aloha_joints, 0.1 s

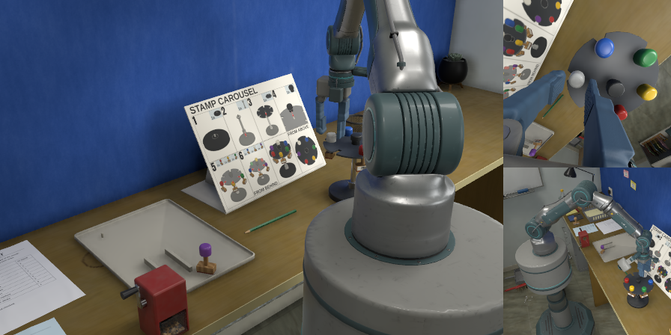R joints 35 50 84 0 46 -153, 552 -366 183, -1 0 -100, -88 -47 1, 37. Torso joints 260. Base. Camera -465 636 755, 74 -52 -43, -58 -81 -1
[0.610, 0.875, 1.460, -0.004, 0.810, -2.670, 0.41, 0.260, 0.000, 0.000, 0.000]

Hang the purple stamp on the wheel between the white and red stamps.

[0.588, 0.758, 1.629, -0.004, 0.760, -2.726, 0.41, 0.260, 0.000, 0.000, 0.000]
